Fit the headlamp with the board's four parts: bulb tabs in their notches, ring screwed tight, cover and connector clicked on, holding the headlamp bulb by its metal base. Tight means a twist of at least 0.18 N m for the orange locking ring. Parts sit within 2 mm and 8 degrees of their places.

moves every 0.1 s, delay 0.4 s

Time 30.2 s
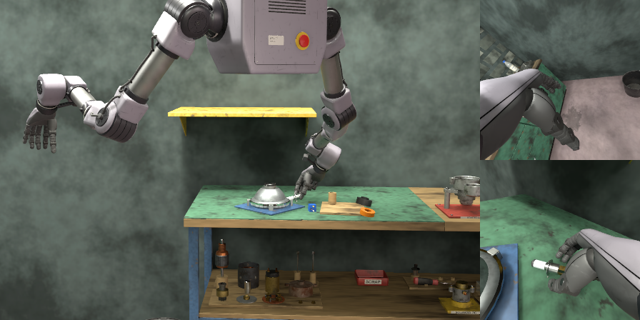C508 R562627856462592494486500599044t515517624i523577625m505577625r489540566l473537559e584540765 L350566742500600500557500418096t515512623i526395624m505394625r484394622l460398603e420540668

R500501500t500504500i500496500m500495500
Rt500503500i500496500m500495500
R500500500t500503500i500496500m500495500
Rt500503500i500496500m500495500
Rt500503500i500496500m500495500
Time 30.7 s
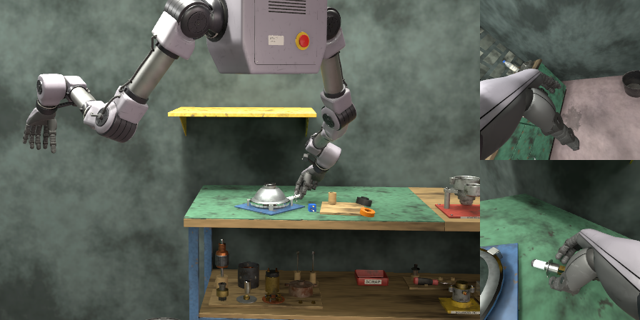C508 R562627856462592494486500599035t515522624i523573625m505572625r489540566l473537559e584540766 L350566742500600500557500418096t515512623i526395624m505394625r484394622l460398603e420540668

Rt500504500i500496500m500495500
Ri500496500m500495500
Rt500504500i500496500m500495500
Rt500504500i500496500m500495500
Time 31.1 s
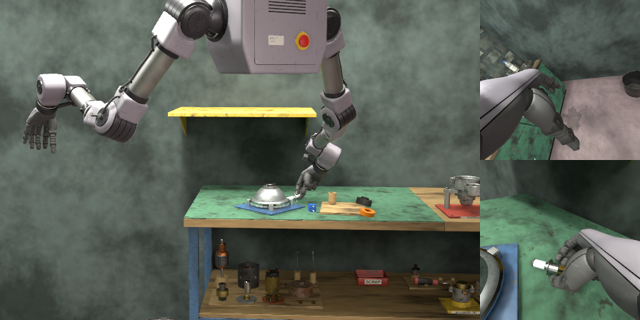C508 R562627856462592494486500599027t515525624i522569625m505566625r489540566l473537559e584540766 L350566742500600500557500418096t515512623i526395624m505394625r484394622l460398603e420540668

Rt500499500i500496500m500499500
Ri500496500m500501500
Rt500502499i500501500m500498499
Rt501512497i500498499m500494498r500500499l500500499
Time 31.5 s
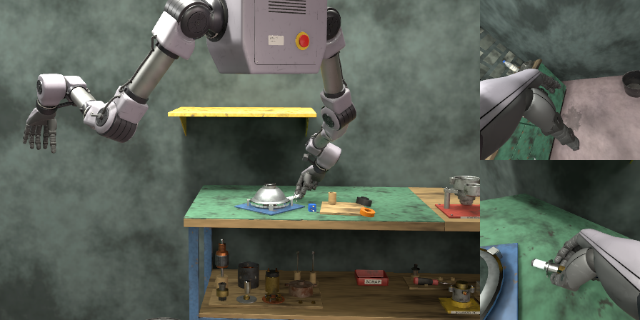C508 R562627856462592494486500599018t515528624i522564625m505561625r489540566l473537559e584540766 L350566742500600500557500418096t515512623i526395624m505394625r484394622l460398603e420540668

Rt502520495i500494498m500491497r500500497l500500497
Rt502523493i499490497m500489495
Rt502521494r500500497
Ri499489496m500488494r500500497l500500498
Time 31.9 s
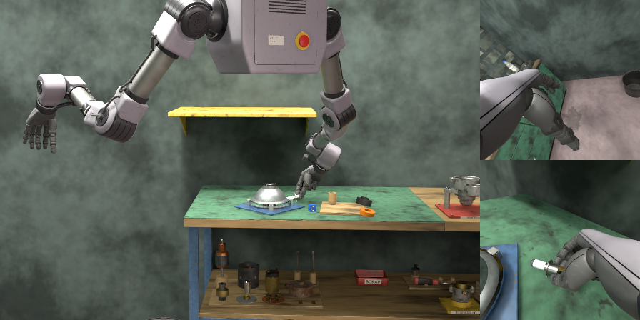C508 R562627856462592494486500599018t515528624i522562625m505560625r489540566l473537559e584540766 L350566742500600500557500418096t515512623i526395624m505394625r484394622l460398603e420540668

Rt502520493l500500498
Ri499490497r500500497l500500498
Rm500489495r500501497l500501498
R500499500
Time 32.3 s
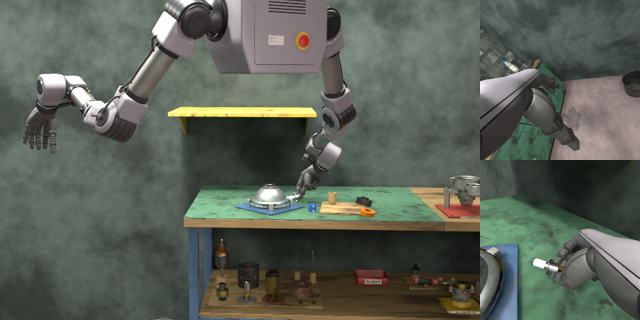C508 R562627856462592494486500599014t515531624i522561625m505559626r489540562l473537557e584540766 L350566742500600500557500418096t515512623i526395624m505394625r484394622l460398603e420540668

R502491498500498497500r500501498l500501498
R504483495498496492500
R509479490496491482500t501514496i500494498m500491496r500501498l500501498
R513479485494488472500i499493498
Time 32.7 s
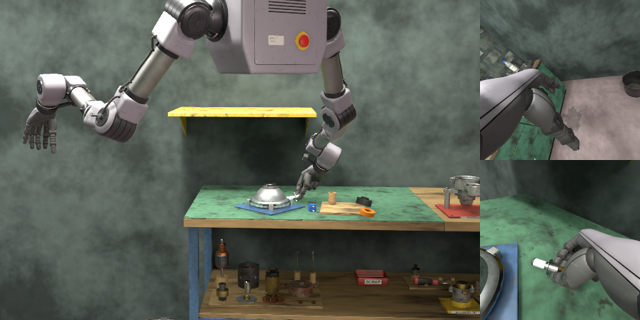C508 R562627856462592494486500599014t515531624i522561625m505559625r488541559l473538554e584540766 L350566742500600500557500418096t515512623i526395624m505394625r484394622l460398603e420540668

R517478481495488466500t501517494i499492497m500490495r500501499l500501499
R518477479497490464500t501519494i499491497m500489495r500501499l500501499
R518477478501493463500t501520493
R519476477505496462500
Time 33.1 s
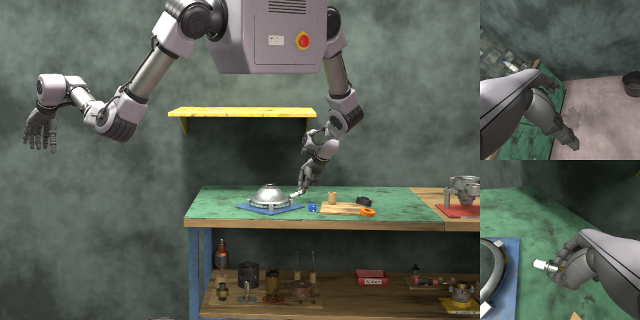C508 R566621852481597488477508597014t515531624i522561625m505559625r488542557l472539552e589541761 L350566742500600500557500418096t515512623i526395624m505394625r484394622l460398603e420540668

R519480476509498463500t502520493m500488495
R519484477513499464500
R518490478517500467500
R516495480518500471500
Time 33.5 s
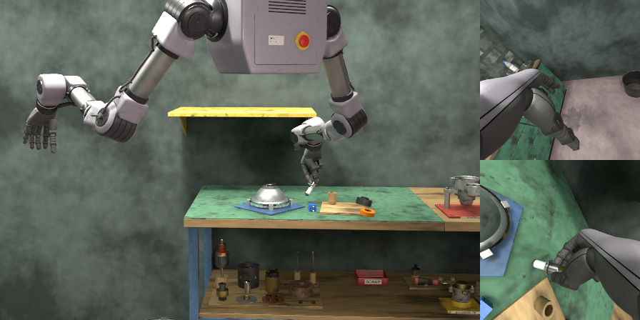C508 R576610844534593488474522594014t515531624i522561625m505559625r488543555l472540551e591545753 L350566742500600500557500418096t515512623i526395624m505394625r484394622l460398603e420540668

R511500485514500480500
R507501491509499487500
R504501495504500493500
R502502497502500496500
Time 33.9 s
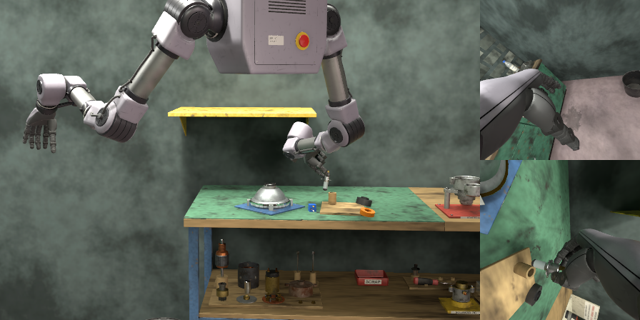C508 R585603835574567505483512598014t515531624i522561625m505559626r488543555l472540551e586551739 L350566742500600500557500418096t515512623i526395624m505394625r484394622l460398603e420540669

R501501500
hold
hold
R500500500
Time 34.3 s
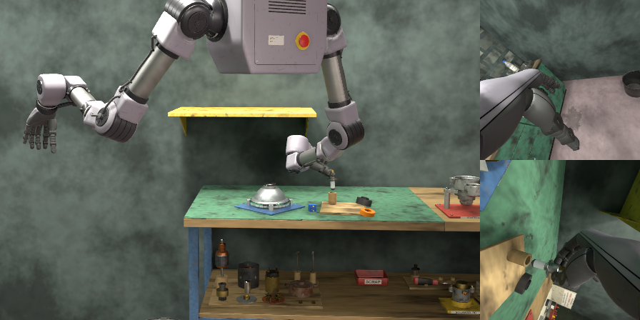C508 R588602832584553512484502599014t515531624i522561625m505559626r488543555l472540551e585552732 L350566742500600500557500418096t515512623i526395624m505394625r484394622l460398603e420540669

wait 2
R501503500500500503500
R502506500500500506500
R502510500500500505500
R501513500
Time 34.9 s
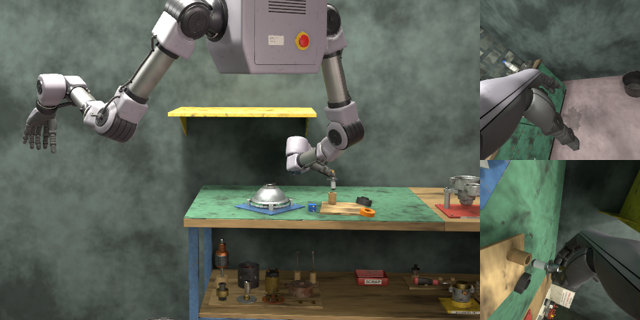C508 R589602832585552513484502599014t515531624i522561625m505559626r488543555l472540551e585553732 L350566742500600500557500418096t515512623i526395624m505394625r484394622l460398603e420540668

R499514500
R499513500
R500513500m500487494
R500514500
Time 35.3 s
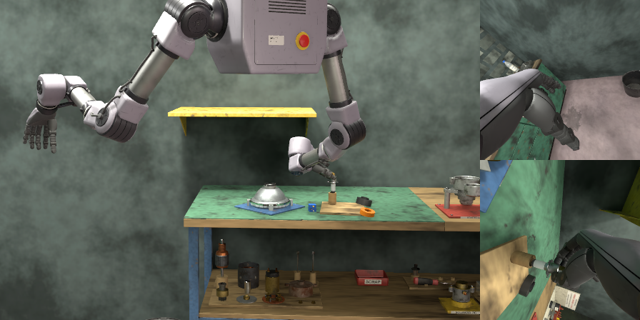C508 R589606832581557513484501599014t515531624i522561625m505559626r488543555l472540551e586552732 L350566742500600500557500418096t515512623i526395624m505394625r484394622l460398603e420540668

R500513500
R500511500
R500506500
hold
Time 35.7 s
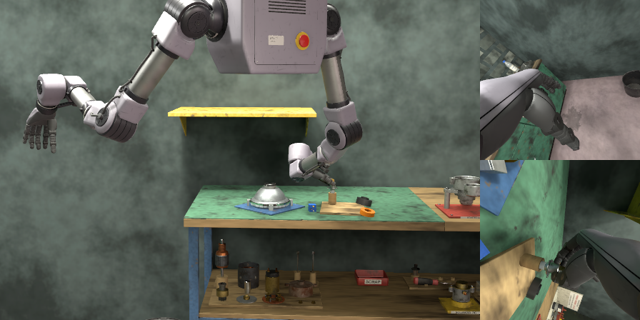C508 R589611832581557513484501599014t515531624i522561625m505559626r488543555l472540551e584553733 L350566742500600500557500418096t515512623i526395624m505394625r484394622l460398603e420540668

hold
Rt501515496i500493498m500490495
R500499500t500505499i500498500m500497499
Rt500499500i500501500m500501500
